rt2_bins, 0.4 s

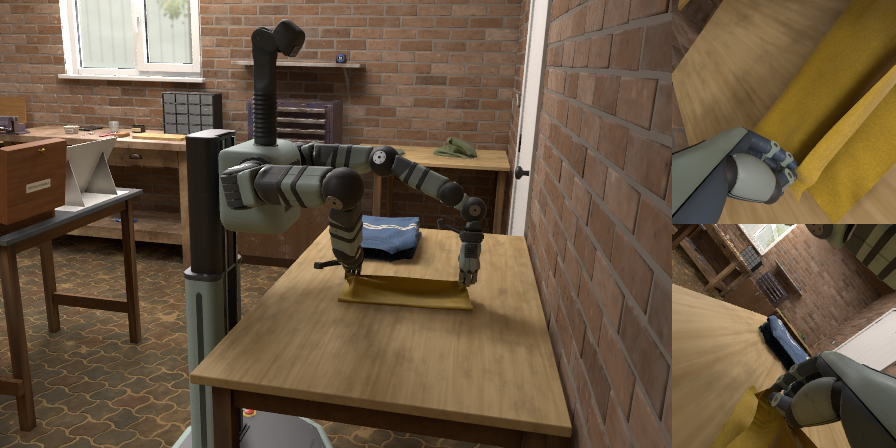R 294 29 850, -3 44 -90, -9 89 45, 0, tips 15 40 101, 18 49 105, 3 44 103, -11 42 102. L 609 54 851, -3 43 -90, -7 90 43, 0, tips 13 -42 101, 19 -48 106, 3 -45 105, -10 -40 102. Base. Camera 596 -1590 1438, -20 94 -26, 98 21 2

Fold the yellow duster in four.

0 127 136 119 130 129 128 255 128 128 128 128 128 128 128 128 128 128 128 128 127 138 120 132 127 129 253 128 128 128 128 128 128 128 128 128 128 128 128 128 128 128
